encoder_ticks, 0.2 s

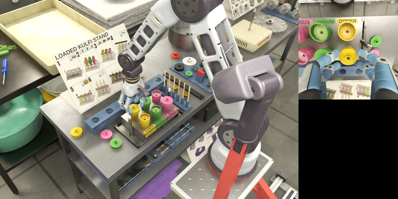R joints -9 25 122 0 32 -82, 679 69 132, 0 0 -100, 0 100 0, 43, tips 19 -29 146, 18 30 146, -18 30 146, -18 -29 146. Torso joints 503. Camera 36 609 992, 51 -50 -70, -70 -72 0
1949,2338,3438,2052,2417,1119,43,19,-29,146,18,30,146,-18,30,146,-18,-29,146,503

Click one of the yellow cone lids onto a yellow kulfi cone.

1949,2324,3434,2052,2435,1119,28,19,-19,147,18,22,147,-18,21,147,-18,-19,146,503
